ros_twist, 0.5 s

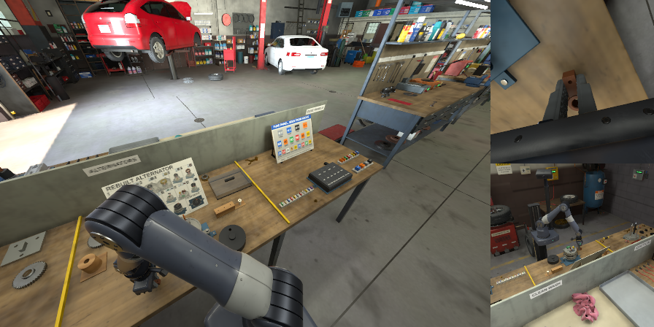R 381 321 34, 0 0 -100, -96 29 0, 15. Base. Camera 16 113 821, 67 -39 -63, -50 -87 0

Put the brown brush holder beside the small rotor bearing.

twist: {linear: {x: 0.033, y: -0.074, z: 0.189}, angular: {x: 0.01, y: -0.01, z: 0.16}}
gripper: {position: 0.000}
cmd_vel: {linear: {x: 0.000, y: 0.000}, angular: {z: 0.000}}
